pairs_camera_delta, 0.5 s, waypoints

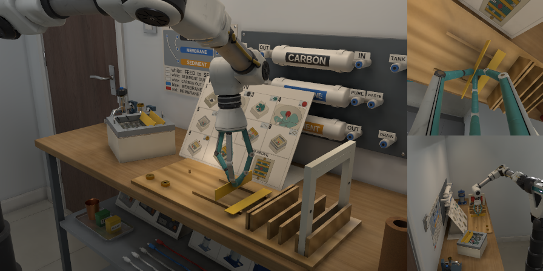R 85 124 1043, 9 97 24, 70 11 -71, 0, tips 0 -10 198, 2 1 199, -5 3 199. Base. Camera 513, -1 -95 -32

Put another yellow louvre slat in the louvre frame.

position x=-84 y=-83 z=+83 rotation rx=+2.3 ry=+30.4 rz=+18.4 grip=+9 thumb thumb_x=+0 thumb_y=+12 thumb_z=-4 index index_x=-18 index_y=-10 index_z=-9 middle middle_x=+17 middle_y=-9 middle_z=-8
